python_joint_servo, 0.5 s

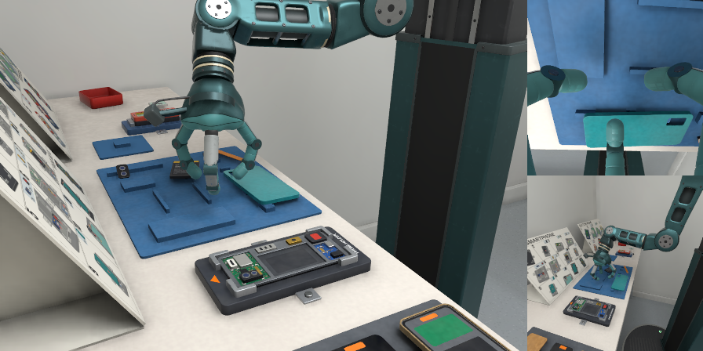R joints 26 3 92 37 -84 104, 405 -90 54, -1 -3 -100, -65 -76 3, 58, tips 0 -36 143, 33 19 144, -33 19 144. Torso joints 826. Base. Camera 807 496 369, -59 -70 -40, -76 65 0
arm.servo_j([0.455, 0.045, 1.602, 0.650, -1.471, 1.808])
arm.gripper.move(0.058)
arm.move_thumb(0.000, -0.036, 0.143)
arm.move_index(0.033, 0.019, 0.144)
arm.move_middle(-0.033, 0.019, 0.144)
torso.move(0.826)
base.move(0.000, 0.000, 0.000)

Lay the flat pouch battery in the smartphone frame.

arm.servo_j([0.758, 0.035, 1.621, 0.481, -1.184, 2.240])
arm.gripper.move(0.059)
arm.move_thumb(0.000, -0.037, 0.144)
